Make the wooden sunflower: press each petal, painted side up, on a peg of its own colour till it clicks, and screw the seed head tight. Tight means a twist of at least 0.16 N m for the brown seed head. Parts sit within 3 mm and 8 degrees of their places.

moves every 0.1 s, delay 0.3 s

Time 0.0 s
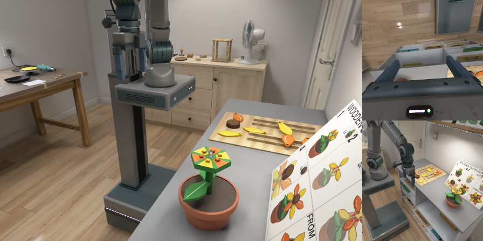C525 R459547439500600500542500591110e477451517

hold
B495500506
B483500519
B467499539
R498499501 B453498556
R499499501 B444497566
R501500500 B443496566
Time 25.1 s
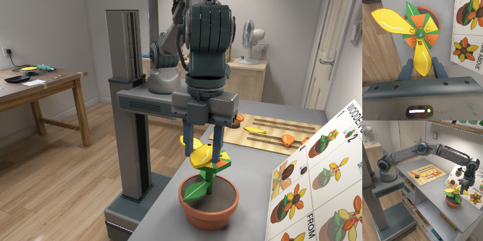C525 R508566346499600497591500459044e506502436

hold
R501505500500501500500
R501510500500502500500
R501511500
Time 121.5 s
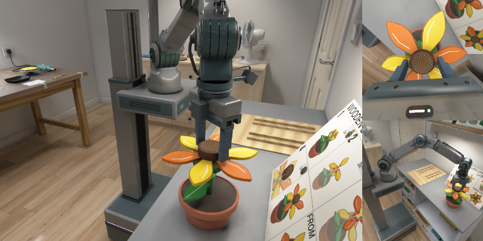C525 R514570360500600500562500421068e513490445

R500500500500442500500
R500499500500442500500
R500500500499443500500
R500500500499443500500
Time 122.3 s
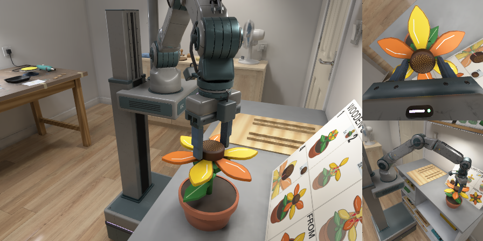C525 R514570360500600500574500567068e503487444

R501500500499442500500
R500500500500442500500
R500499500500442500500
R500499500499442500500
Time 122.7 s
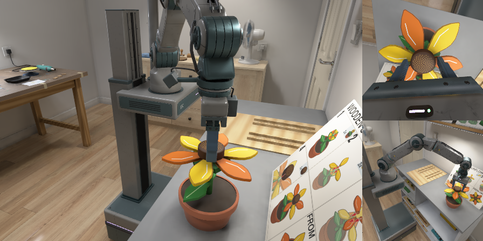C525 R514570360500600500501500600068e498486443

R500500500499443500500
R499500500499443500500
R500500500500442500500e491502498
R500500501500445500500
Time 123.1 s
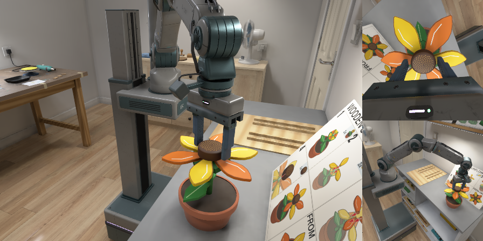C525 R514570360500600500427500568068e493487442

R501501501500458500500
R500502501500473500500
R500502501500486500500
hold
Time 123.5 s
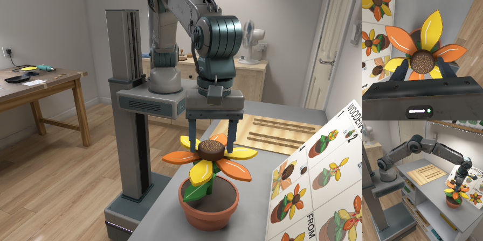C525 R514570360500600500400500496068e488487441

hold
hold
R501500500500501500460
R501500500500501500460
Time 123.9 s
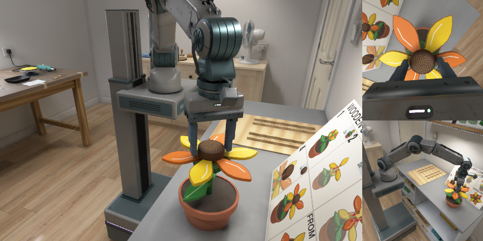C525 R514570360500600500402500478068e487488441

R500500500500500500460
R500500500500500500490
R500500500500501500490
R500502500500508500490
R500504500500518500500
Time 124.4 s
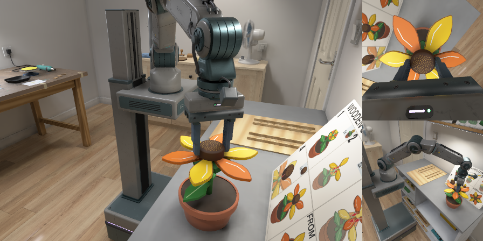C525 R514570360500600500402500479056e487488441

R500505500500535500500
R500505500500549500500
R500505500501557500500
R500505500501559499500
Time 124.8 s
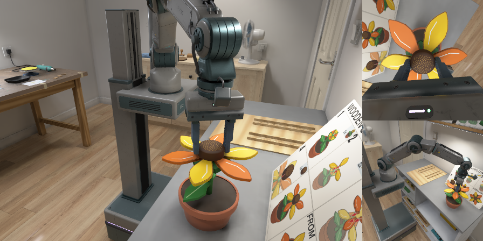C525 R514570360500600500400500496056e488487441

R500505500501559500500
R500505500501559500500
R501505500501559500500
R501505500501559500500
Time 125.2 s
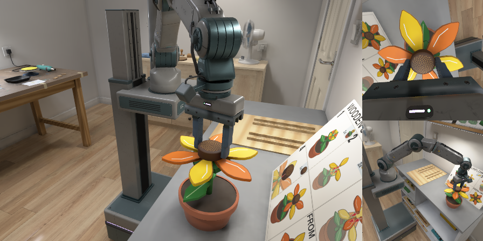C525 R514570360500600500427500569056e492487442

R501505500501559500500
R501505500501560500500
R501506500501560500500
R501506500501559499500
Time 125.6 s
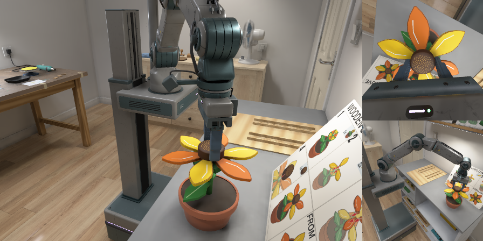C525 R514570360500600499502501600056e497486443

R501506500502559499500
R501506500502556499500
R501505500502544499500
R500504500501533499500
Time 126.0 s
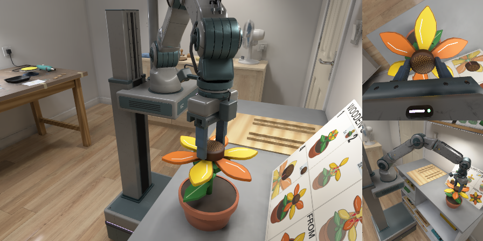C525 R514570360500600499575501566056e503486444

R500504500501536499500
R501505500501546499500
R501505500501552499500
R501505500501553499500
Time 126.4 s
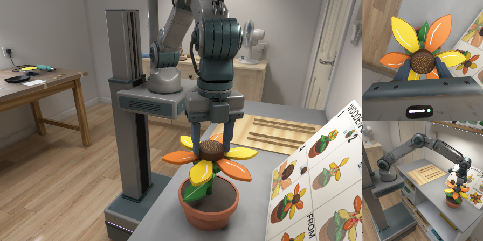C525 R514570360499600499599501512056e507487445

R501505500501554499500
R501505500501554499500
R501505500501554499500
R501505500501554499500
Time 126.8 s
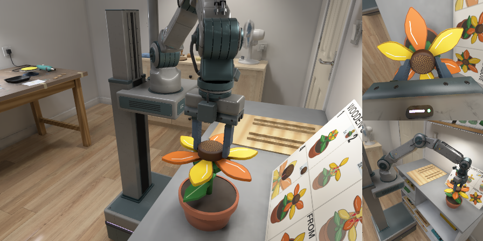C525 R514570360499600499582501443056e511489445

R501505500501554499500
R500505500501554500500e514509501
R500505500501554500500
R500505500501554500500
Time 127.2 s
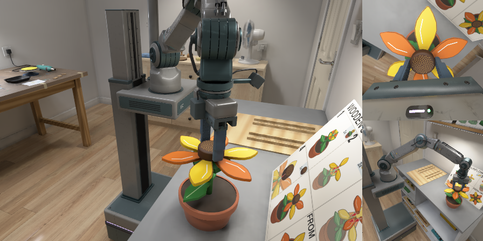C525 R514570360500600500520500402056e515491446

R500505500501554500500
R500506500502552500500
R501507500502541500500
R501508500502529500500
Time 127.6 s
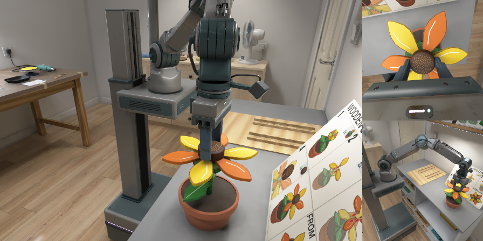C525 R514570360500600499447499415056e520493446

R501508500501520500500
R501508500501516500500
R500508500501510500500
hold
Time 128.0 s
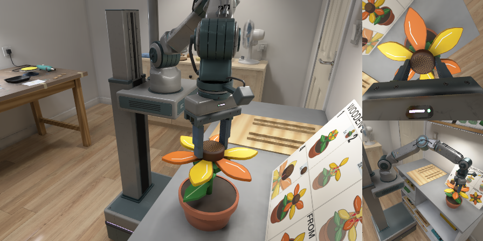C525 R514570360500600499412499453056e523496447

hold
R500504500501501499500
R500500500501500499518
R500499500
hold
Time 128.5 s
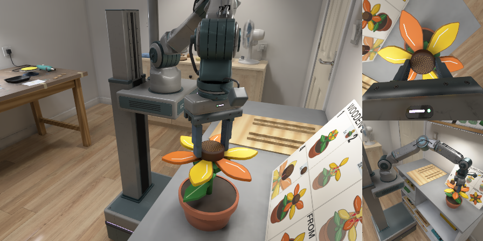C525 R514570360500600499408499461056e524496446

R500499501
R500498501500500500504
R500487501
R499475503500499500509
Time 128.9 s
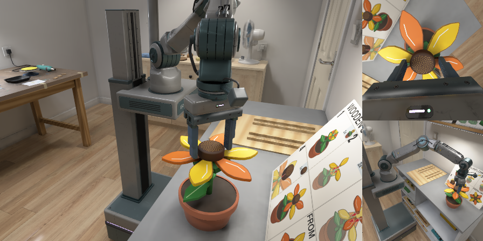C525 R514570360500600500408500461074e523496446

R497469514500495500500
R495471526500490500508
R494474535500487500500
R493479537500486500505
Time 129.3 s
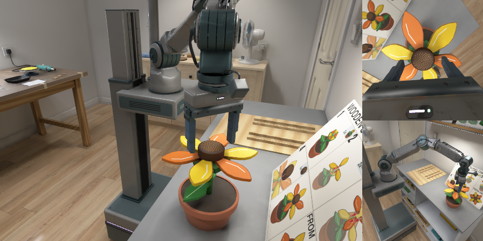C525 R514565361500600500408500461087e523494447

R493485532500487500500
R495489524500490501500e501482522
R497494513
R499498505
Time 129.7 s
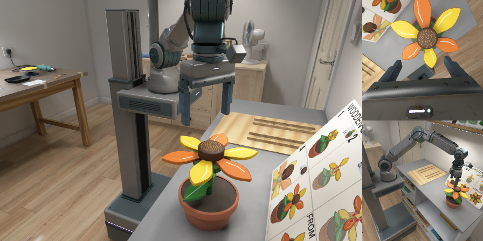C525 R512554373501600500416500446100e523480459

hold
hold
hold
hold
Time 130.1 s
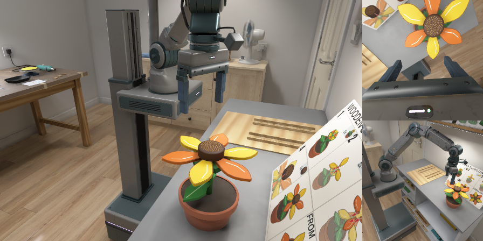C525 R510551380500600500421500439100e523475466

hold
hold
hold
hold
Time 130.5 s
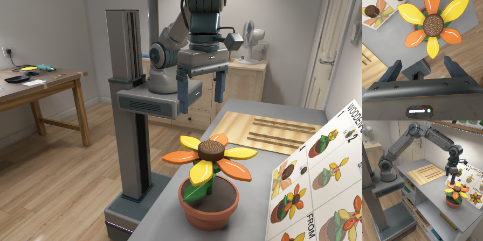C525 R510551380500600500421500439100e523475465

hold
hold
hold
hold
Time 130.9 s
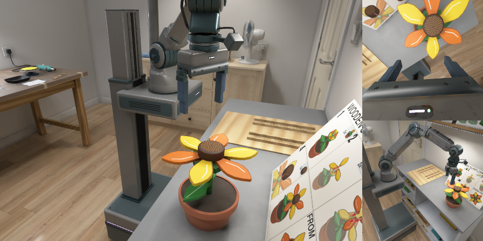C525 R510551380500600500421500439100e523475465

done
